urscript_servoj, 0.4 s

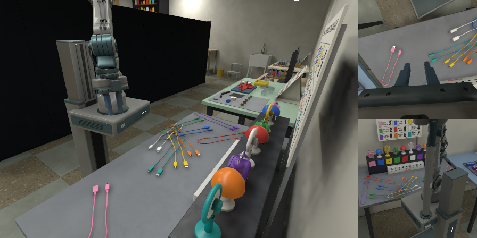R joints 70 -4 20 133 7 43 -35, 289 -247 259, 13 -6 -99, 35 94 -1, 31. Torso joints 543. Camera 729 -751 526, -32 85 -42, 93 37 4
servoj([1.2285, -0.0645, 0.3512, 2.3277, 0.1283, 0.7473, -0.6092])
rq_move(184)
set_torso([0.543])

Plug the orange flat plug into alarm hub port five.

servoj([1.0234, 0.0640, 0.5253, 2.3808, -0.0772, 0.4996, 0.0630])
